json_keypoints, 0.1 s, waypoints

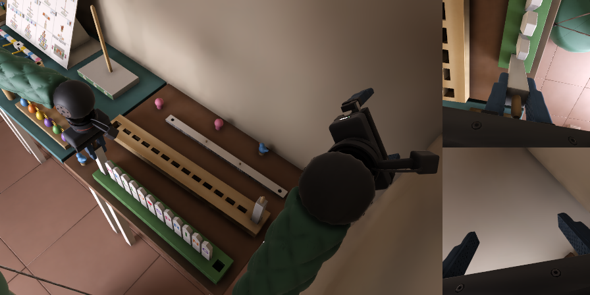R 704 -355 499, 95 -1 -32, -21 -77 -61, 110. L 476 219 133, 0 -1 -100, -100 0 0, 23. Camera 257 -351 919, 47 33 -82, 63 -78 5
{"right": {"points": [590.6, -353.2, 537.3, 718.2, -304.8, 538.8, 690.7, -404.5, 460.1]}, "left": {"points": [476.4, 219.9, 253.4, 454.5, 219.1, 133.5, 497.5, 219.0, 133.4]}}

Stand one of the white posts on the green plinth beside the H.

{"right": {"points": [591.4, -353.1, 536.9, 719.0, -304.7, 538.5, 691.5, -404.3, 459.6]}, "left": {"points": [475.9, 219.4, 232.8, 444.3, 219.4, 112.7, 508.4, 219.5, 112.9]}}
